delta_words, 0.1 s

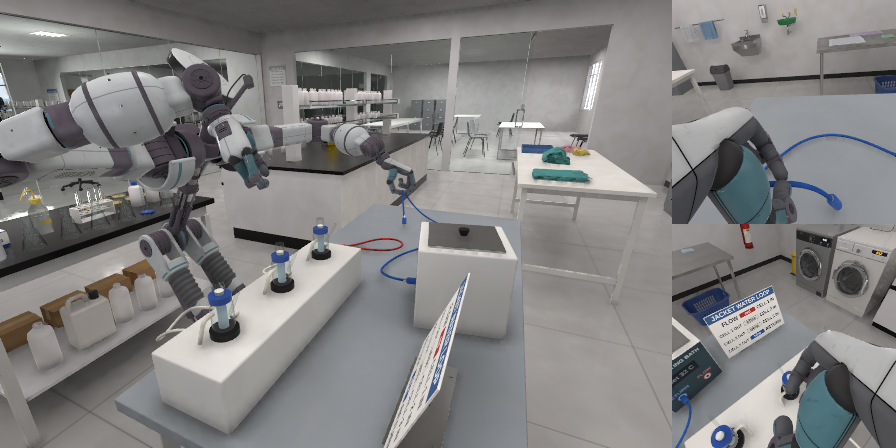R -167 176 807, 45 84 29, 14 26 -96, 19, tips 24 31 133, 25 85 135, 8 54 93. L 278 384 1441, 4 92 -38, -100 3 -2, 0, tips 25 -45 134, 28 -67 136, 9 -56 79. Base. Camera 1360, -1 33 94, 100 2 0

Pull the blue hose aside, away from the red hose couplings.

R right 0 tipaway 0 open 1t500500500i500501499m500500500 L left 30 down 39 away 6 cw 2 tipleft 2t500494497i501507496m500500500
